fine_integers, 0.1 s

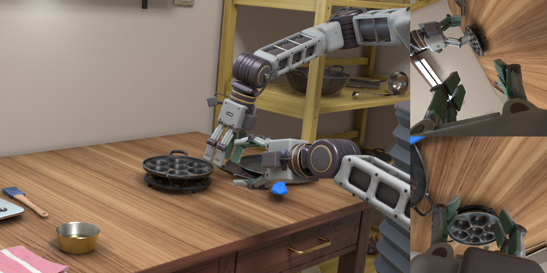R 484 -426 92, 22 -7 -97, 69 72 11, 80. L 500 -164 152, 45 -85 -29, 3 33 -94, 70. Camera 881 1061 499, -22 -95 -23, -97 21 8
48377,-42601,9163,11044,26929,299,8022,50048,-16381,15196,-3386,22233,-15817,7015

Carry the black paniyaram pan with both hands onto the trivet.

48434,-40756,7071,10596,27884,-821,8023,50051,-16310,15223,-3375,22226,-15833,7017
